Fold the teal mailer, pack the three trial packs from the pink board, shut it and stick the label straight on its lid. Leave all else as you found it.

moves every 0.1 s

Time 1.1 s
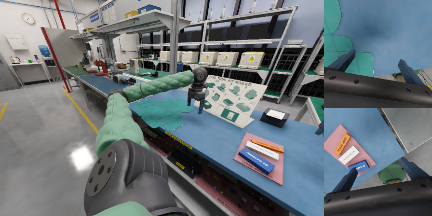C527 R639565311500600500535500406110e654528187 L552588412500600500535500407110e430566410 E569528

R499499499 L499498499
B500501500
B499504501
B497508502
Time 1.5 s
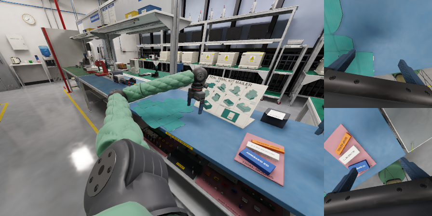C527 R639565311500600500535500406110e654528187 L551588412500600500535500407110e430566410 E569528

R499498499 B496512502
B495515503
B493519504
L500498498 B492524505
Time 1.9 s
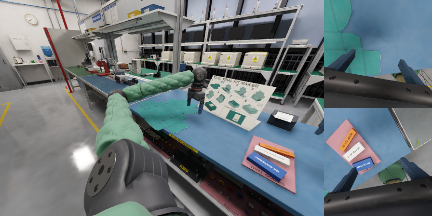C527 R639565311500600500535500406110e655528186 L551588412500600500536500407110e431566409 E569528

B491527505
B490531507
B488534507
B487537508
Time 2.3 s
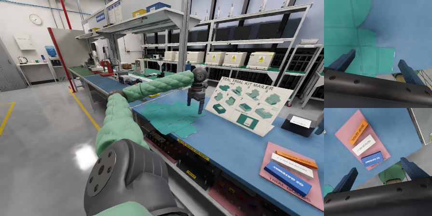C527 R639565311500600500535500406110e654528187 L551588412500600500536500407110e430566410 E569528

B487540508
B486543509
B484546510
B484547510
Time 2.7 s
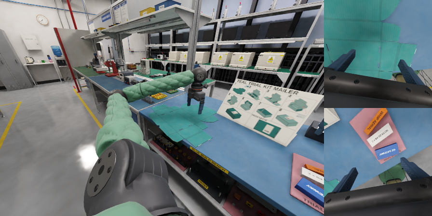C527 R639565311500600500535500406110e656528185 L551588412500600500536500407110e432566408 E569528

B484548510
B482552511
B482553511
B481554511
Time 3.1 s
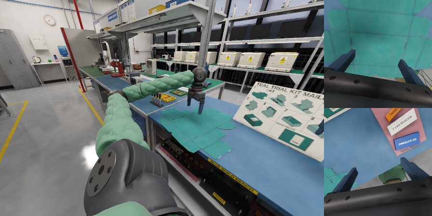C527 R639565311500600500535500406110e656528184 L551588412500600500536500407110e433566408 E569528

B481555512
B481556512
B481555512
B481554511
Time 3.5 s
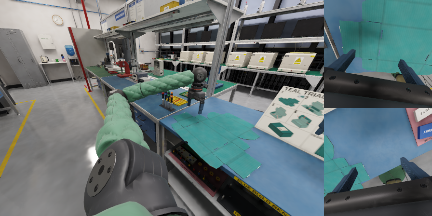C528 R639565311500600500535500406110e656528183 L552588412500600500536500407110e433566408 E569528

B481555511
B481555512
B482554512
B482553511
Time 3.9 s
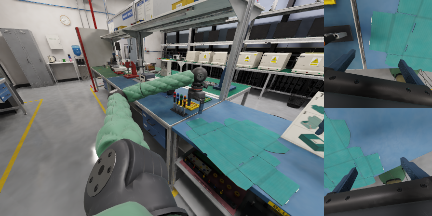C527 R639565311500600500535500406110e654528187 L552588412500600500536500407110e430566410 E569528

B483551510
B483549510
B484546510
B485545510
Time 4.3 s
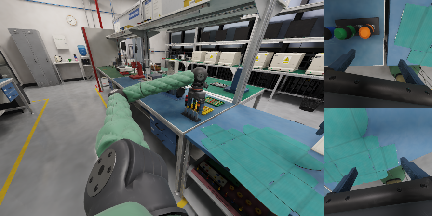C527 R639565311500600500535500406110e656529184 L552588412500600500535500407110e433566408 E569528

B486543509
B486539508
B488536507
B489534507
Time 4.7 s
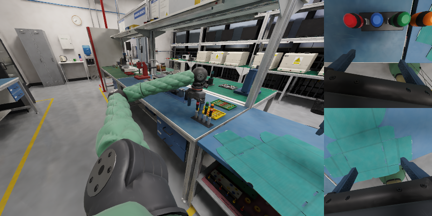C527 R639565311500600500535500406110e656529184 L552588412500600500536500407110e432566408 E569528

B490530506
B491526506
B492523505
B493519504
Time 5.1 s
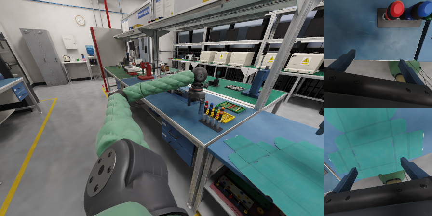C528 R639565311500600500535500406110e655528185 L552588412500600500536500407110e431566409 E569528

B495515503
B496511502
B498507501
hold
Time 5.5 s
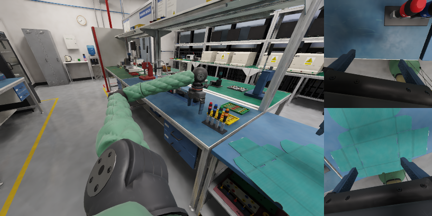C528 R639565311500600500535500406110e655529186 L552588412500600500536500407110e431566410 E569528

hold
hold
hold
hold
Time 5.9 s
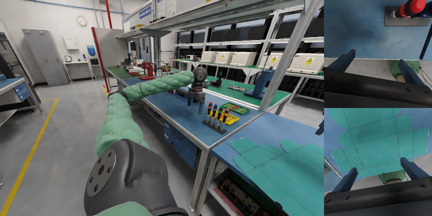C527 R639565311500600500535500406110e654528187 L552588412500600500535500407110e430566410 E569528

E495501
E477503
E448507
E415511
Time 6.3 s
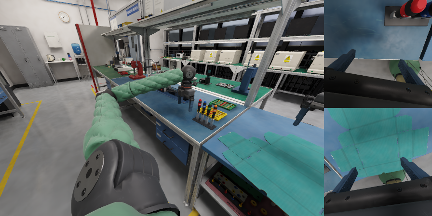C528 R632565322500600500543500410110e657528200 L536588416500600500543500410110e416566404 E564528

E385516
E362519
E347521
E344521
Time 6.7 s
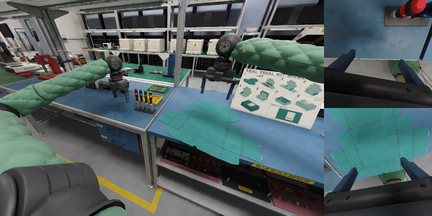C533 R552563382500600500587500451110e644526297 L421586403500600500587500451110e329564323 E529533

E352520
E367518
E394515
E427510
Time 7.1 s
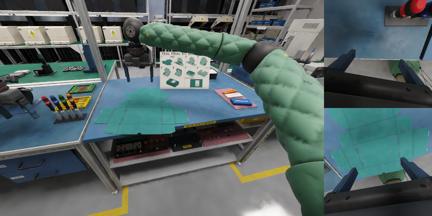C537 R464561388500600500600500504110e587525364 L341584337500600500600500504110e305563222 E498537

hold
hold
hold
hold
hold
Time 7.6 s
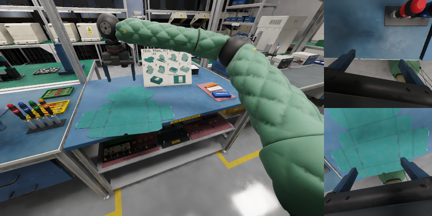C538 R449561385500600500599500513110e574525372 L331584322500600500599500514110e306562203 E492538

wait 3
R500499498
R499500496499501502500
R496501494498503503500e496503501
R494502492496504504500e495502501
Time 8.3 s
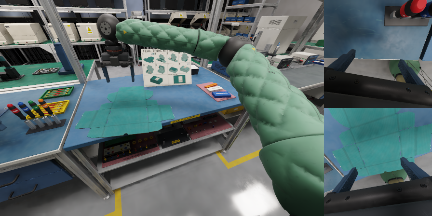C538 R448562383497600498599503511110e574525372 L331584322500600500599500514110e306562203 E492538

R492502488495505505500e495502501
R490503486494506506500e497503501
R488503484493507507500e496503501
R485503482492509508500e497503501
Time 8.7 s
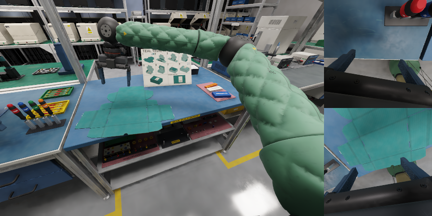C538 R443564377488599489599512501110e574525372 L331584322500600500599500514110e306562203 E492538

R484503479490511509500e498503501
R482502477488512510500e499503501
R482500476487513510500e499504501
R480499474485515510500e498504501
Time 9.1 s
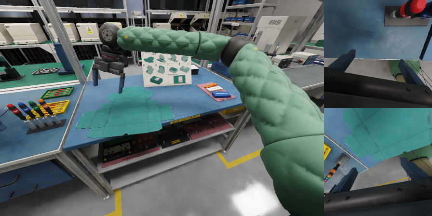C538 R436565369474594478596522483110e576525372 L331584322500600500599500514110e306562203 E492538

R479497472482517509500e499504501
R478494473480518509500e499504501
R478492474479519509500e500505501
R478490475477520508500e500505501
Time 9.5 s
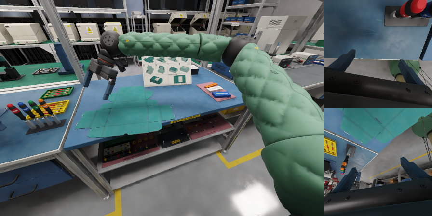C538 R425563357453579461582524448110e577524371 L331584322500600500599500514110e306562203 E492538

R478487477474522507500e501505501
R478485480471524507500e501505501
R479484484470525506500e502505501
R480482489468525505500e502505501
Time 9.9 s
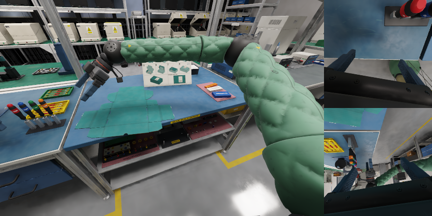C538 R415558349431556453557501418110e579524371 L331584322500600500599500514110e306562203 E492538

R481482493466526504500e501506501
R482481499465527503500e501506501
R484481504463527502500e501508502
R486480510463526503500e501508502
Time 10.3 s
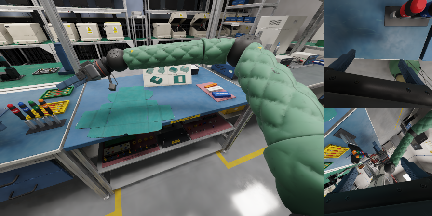C538 R407550350413530462523456413110e581524371 L331584322500600500599500514110e306563203 E492538

R488481515463526504500e501509502
R491482520463526504500e500507501
R494483523463526504500
R497486525465526503500
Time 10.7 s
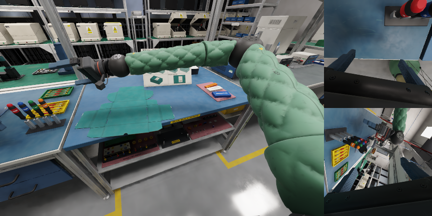C538 R403544358402512483501420440110e583525371 L331584322500600500599500514110e306562203 E492538

R500491527466526502500
R504497527467526500500e498505502
R509504526469526498500e498507502
R513512522471525496500e498507502
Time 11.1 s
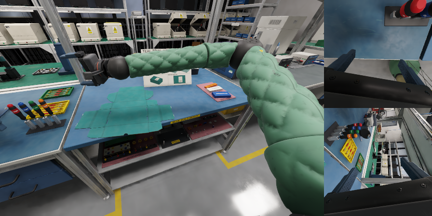C538 R405544371403513519485401493110e584527371 L331584322500600500599500514110e306562203 E492538

R516520519472524495500e498507502
R520525515472523493500e497503501
R524530510473522491500e497503501
R527531504475521489500e497503501
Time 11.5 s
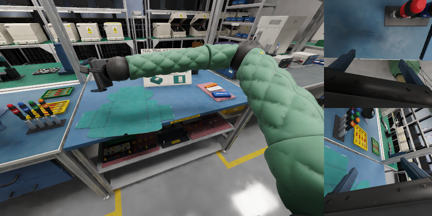C538 R414556377416536540480410538110e585528371 L331584322500600500599500514110e306563203 E492538

R530534498476521487500e495502501
R532533493478519486500e496502501
R533531489479518486500e497501501
R535530485481516485500e497503501
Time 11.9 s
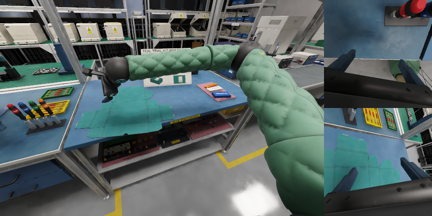C538 R427571374438565544480432571110e586529371 L331584322500600500599500514110e306562203 E492538

R536528482483514484500e497502501
R535524480484513485500e496502501
R534519478485512485500e496504502
R533516477487510485500e496505502
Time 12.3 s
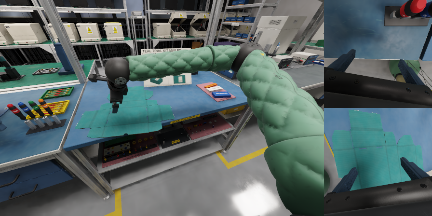C538 R440580366459583537482452586110e586530371 L331584322500600500599500514110e306562203 E492538

R532513478488508485500e495502501
R530511479490507487500e498503501
R528508480491506487500e496502501
R525506481492505489500e496503501
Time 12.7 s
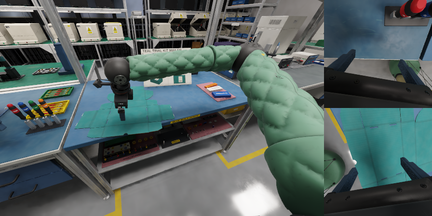C538 R454586357482595526484472595110e587530371 L331584322500600500599500514110e306562203 E492538

R522503483493504490500e495502501
R519501487495503491500e496504502
R516501489496502493500
R512501491496502495500
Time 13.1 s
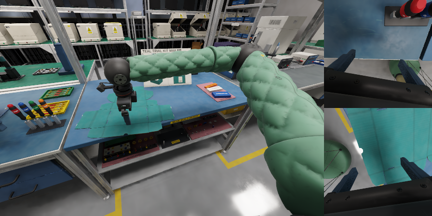C538 R462588351494598519486481597110e587531371 L331584322500600500599500514110e306562203 E492538

R509499493497502496500
R505498496
R502499498500500499500
R501499499
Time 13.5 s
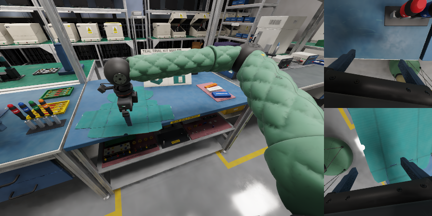C538 R463588350498598517486483598110e587530371 L331584322500600500599500514110e306562203 E492538

hold
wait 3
R501498498
R502497498
hold
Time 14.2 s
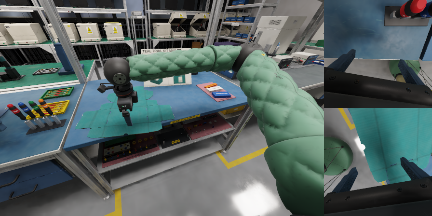C538 R463587350498598517486483598110e587530371 L331584322500600500599500514110e306562203 E492538

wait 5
L502498499
hold
hold
L502499499
L503499499500500499500
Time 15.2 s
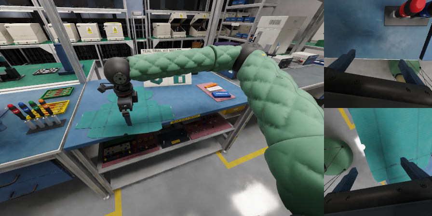C538 R463587350498598517486483598110e587530371 L332584322500600500599500514110e306562203 E492538

hold
L503498499
L503498499501500499500e500502504
L503499500e500503505
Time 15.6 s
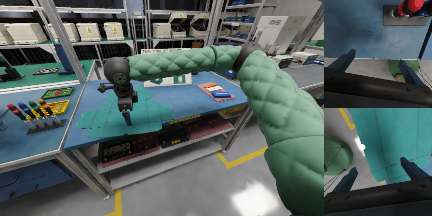C538 R463587350498598517486483598110e587530371 L332584322501600500599499514110e306563203 E492538

L503499500
L504498499500499499500
L504499499
L504498499501500499500
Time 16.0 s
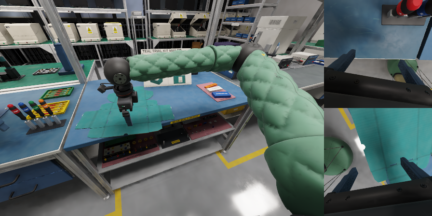C538 R463587350498598517486483598110e587530371 L333585322503600500599497515110e306564204 E492538

L505499499501500499500
L505499499e500502505
L505499500500500499500e499503505
L505498500501500498500e500501505
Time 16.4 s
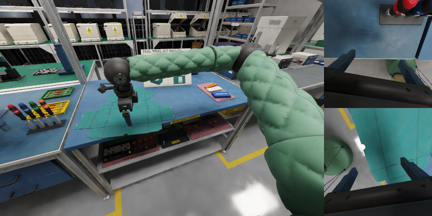C538 R463587350498598517486483598110e587530371 L335585322504600501599496515110e306566204 E492538

L505500500e499501502
L506498500501500499500e499498503
R501500499 L507500499500500498500e500501505
L506497500e500501506
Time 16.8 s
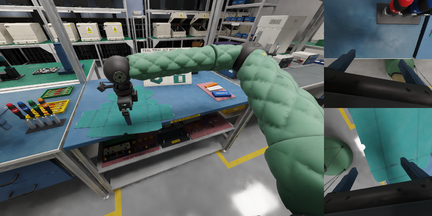C538 R463587350498598517486483598110e587530371 L337585323507600502599493515110e306567204 E492538

L507499500501499498500e500501505
L507501500e499502502
L507499501501500498500e499501503
L508497501501500498500e499500504
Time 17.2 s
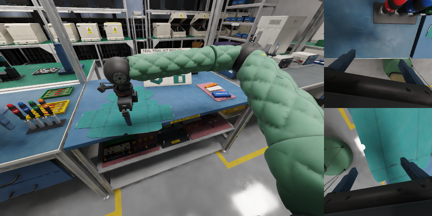C538 R463587350498598517486483598110e587530371 L339585323509600503598491515110e306569205 E492538

L508499500500500498500e499501504
L508499501500500498500e499501504
L509499501501500498500e500501505
L510499501501500497500e500502505
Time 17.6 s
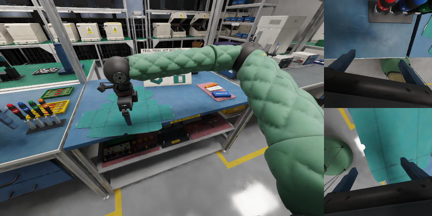C538 R463587350498598517486483598110e587530371 L343586324512599504598487515110e306571206 E492538

L509499501e500502507
L509498501500500498500e499501506
L510498502501501498500e499501505
L511499502501501497500e499500505
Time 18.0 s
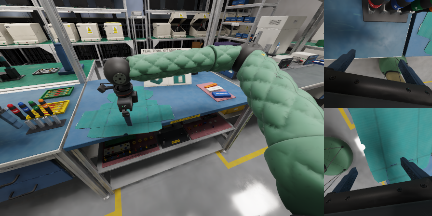C538 R463587350498598517486483598110e587530371 L346586325515599504598484515110e306574208 E492538

L511497502e499500506
L512498502500500498500e499501507
L512497502500500497500e499501507
L512498502501501497500e500501508
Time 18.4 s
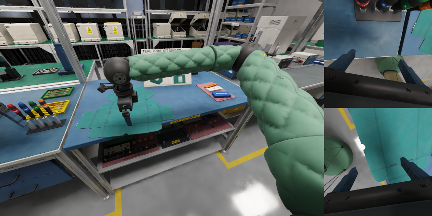C538 R463587350498598517486483598110e587530371 L351586326520598504597480514110e306575211 E492538

L512498502501501497500e500501508
L513497502501501497500e500500509
L513497502e499500508
L513497502500501498500e499499509
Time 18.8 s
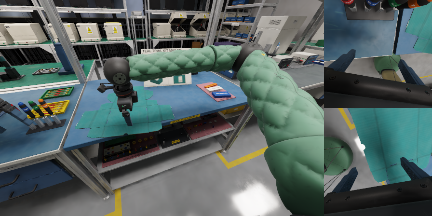C538 R463587350498598517486483598110e587530371 L356585327523597505596476513110e307578214 E492538

L514497503500501497500e499499509
L514496503501501497500e500500510
L515496503501501498500e500500511
L515496502500501498500e499499510
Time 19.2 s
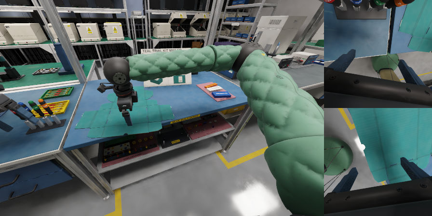C538 R463587350498598517486483598110e587530371 L361585329527596505596473511110e307579217 E492538

L515495502500502498500e499499511
L515495502501502497500e500501510
L515494503e500501511
L516495503500501498500e500502513
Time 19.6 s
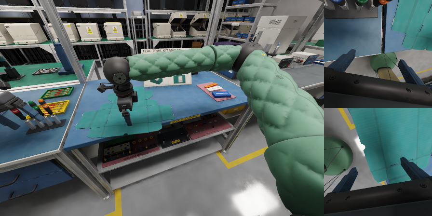C538 R463587350498598517486483598110e587530371 L367583330530595505595470509110e306579221 E492538

L517494502500502498500
L516494502500502498500
L516494502500502498500e500504513
L516494502500502498500e501502516
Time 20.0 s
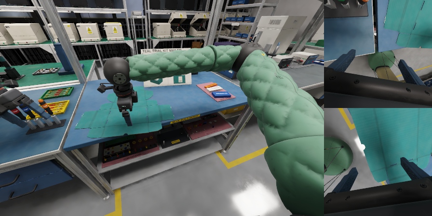C538 R463587350498598517486483598110e587530371 L374581332533594504594467506110e306579226 E492538

L517493502500502498500e501503516
L517493502500502498500e501504516
L517492502500502499500e501501517
L517492502500502499500e501501517
